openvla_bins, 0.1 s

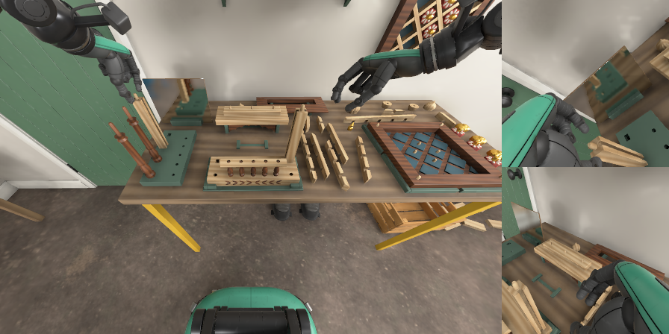R 221 -157 396, -53 67 52, -35 -73 58, 28, tips 14 25 124, 24 68 125, 6 68 125, -10 40 66, -22 39 59. L -294 -189 420, -9 58 81, 2 81 -58, 21, tips 15 -22 124, 15 -72 126, 6 -43 74, -10 -40 66, -21 -39 60. Base. Head 0 38. Camera 421, 0 -62 -78

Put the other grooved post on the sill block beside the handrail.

128 128 128 128 128 128 77 128 128 128 128 128 128 128 128 128 128 128 128 128 128 128 128 131 132 128 128 128 55 128 128 128 128 128 128 128 128 128 128 128 128 128 128 128 128 128 128 128 128
